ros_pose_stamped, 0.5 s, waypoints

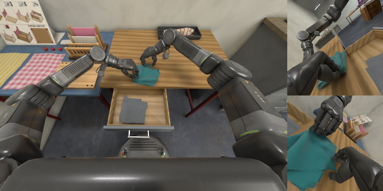R 627 -33 818, 9 2 -100, 17 98 4, 44, tips 15 17 124, 21 76 125, 4 77 125, -13 77 122, -27 79 109. L 506 55 833, 2 -35 -94, -3 94 -35, 0, tips 14 -34 125, 22 -48 125, 4 -50 126, -13 -47 121, -28 -48 109. Base. Head 0 54. Camera 121 1 1288, 49 0 -87, 0 -100 0
right_pose: {position: {x: 0.6272, y: -0.0327, z: 0.8185}, orientation: {x: 0.086, y: 0.995, z: 0.015, w: 0.046}}
right_gripper: {position: 0.0441}
right_thumb: {thumb_x: 0.0148, thumb_y: 0.0173, thumb_z: 0.1244}
right_index: {index_x: 0.0213, index_y: 0.0764, index_z: 0.1253}
right_middle: {middle_x: 0.0042, middle_y: 0.0766, middle_z: 0.1252}
right_ring: {ring_x: -0.0126, ring_y: 0.0766, ring_z: 0.1218}
right_little: {little_x: -0.0272, little_y: 0.0786, little_z: 0.1092}
left_pose: {position: {x: 0.5056, y: 0.0550, z: 0.8327}, orientation: {x: -0.019, y: 0.984, z: -0.179, w: 0.008}}
left_gripper: {position: 0.0001}
left_thumb: {thumb_x: 0.0145, thumb_y: -0.0337, thumb_z: 0.1253}
left_index: {index_x: 0.0216, index_y: -0.0477, index_z: 0.1248}
left_middle: {middle_x: 0.0040, middle_y: -0.0499, middle_z: 0.1260}
left_ring: {ring_x: -0.0125, ring_y: -0.0468, ring_z: 0.1214}
left_little: {little_x: -0.0280, little_y: -0.0485, little_z: 0.1093}
base: {forward: 0.0000, left: 0.0000, turn_left: 0.000}
head: {pan: 0.000, tilt: 0.949}

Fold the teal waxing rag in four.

right_pose: {position: {x: 0.6273, y: -0.0326, z: 0.8131}, orientation: {x: 0.086, y: 0.995, z: 0.024, w: 0.045}}
right_gripper: {position: 0.0419}
right_thumb: {thumb_x: 0.0149, thumb_y: 0.0202, thumb_z: 0.1244}
right_index: {index_x: 0.0213, index_y: 0.0739, index_z: 0.1253}
right_middle: {middle_x: 0.0042, middle_y: 0.0741, middle_z: 0.1252}
right_ring: {ring_x: -0.0126, ring_y: 0.0741, ring_z: 0.1218}
right_little: {little_x: -0.0272, little_y: 0.0761, little_z: 0.1092}
left_pose: {position: {x: 0.5054, y: 0.0549, z: 0.8329}, orientation: {x: -0.019, y: 0.984, z: -0.179, w: 0.008}}
left_gripper: {position: 0.0000}
left_thumb: {thumb_x: 0.0164, thumb_y: -0.0534, thumb_z: 0.1186}
left_index: {index_x: 0.0201, index_y: -0.0403, index_z: 0.1220}
left_middle: {middle_x: 0.0043, middle_y: -0.0454, middle_z: 0.1236}
left_ring: {ring_x: -0.0125, ring_y: -0.0466, ring_z: 0.1213}
left_little: {little_x: -0.0279, little_y: -0.0492, little_z: 0.1093}
base: {forward: -0.0001, left: 0.0000, turn_left: 0.000}
